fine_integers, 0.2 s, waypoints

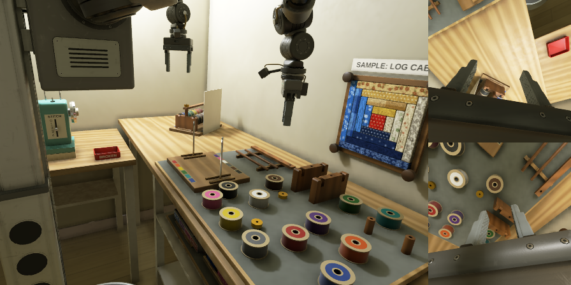R 568 -224 1035, -1 0 -100, 67 74 0, 40. L 436 272 1151, 0 -1 -100, -76 65 0, 76. Base. Camera -32 -771 1206, 51 80 -31, 85 -52 4
56777,-22398,103463,-11286,-29230,31,4009,43619,27151,115123,13124,-28493,58,7600,0,0,0

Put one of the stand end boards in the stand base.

60264,-24699,99145,-13471,-28418,-30,4009,44563,30267,114205,15558,-27242,63,7600,0,0,1
